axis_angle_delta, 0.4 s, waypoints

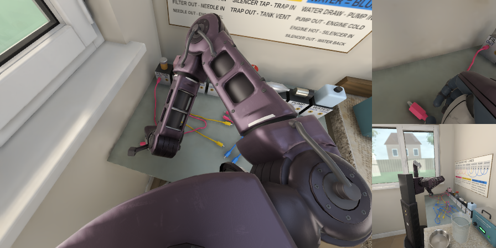R 335 59 23, -2 37 -93, 99 -10 -6, 8, tips 15 25 89, 15 54 90, 5 37 61, -8 34 55, -18 33 49. Base. Head -19 62. Camera 112 -23 521, 44 -15 -88, -33 -94 0

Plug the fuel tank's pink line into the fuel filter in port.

position: 0.5 1.7 -2.5; rotation: 0.32 -0.76 -0.56 4.9; gripper: 0.8; thumb: 0.0 -0.1 0.1; index: 0.0 0.1 0.1; middle: 0.0 0.0 0.0; ring: 0.0 0.0 0.0; little: 0.0 0.0 0.1
base: 0.0 0.0 0.0
head: 0.1 0.0
